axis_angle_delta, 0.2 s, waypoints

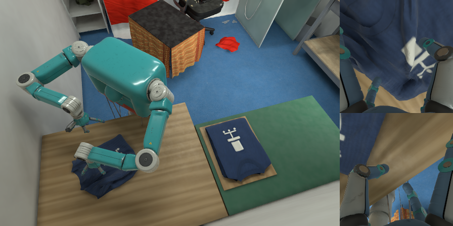R 337 -55 136, 6 5 -100, -62 -78 -8, 38, tips 0 -26 123, 95 0 109, 0 25 123, -96 0 109. L 454 136 87, 0 0 -100, -36 -93 0, 92, tips 0 55 123, 96 0 108, 0 -51 124, -96 0 109. Base. Camera 477 609 1132, -42 -28 -86, -56 83 0

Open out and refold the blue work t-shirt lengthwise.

right position: 5.5 -1.8 -0.3; rotation: -0.26 0.10 0.96 2.7; gripper: 4.0; thumb: 0.0 -0.1 0.0; index: 0.0 0.0 0.0; middle: 0.0 0.2 0.0; ring: 0.0 0.0 0.0
left position: 2.0 1.0 0.7; rotation: -0.45 -0.29 -0.84 0.5; gripper: 6.5; thumb: 0.0 -1.2 0.0; index: 0.0 0.0 0.0; middle: 0.0 1.8 0.0; ring: 0.0 0.0 0.0
base: 0.0 0.0 0.0
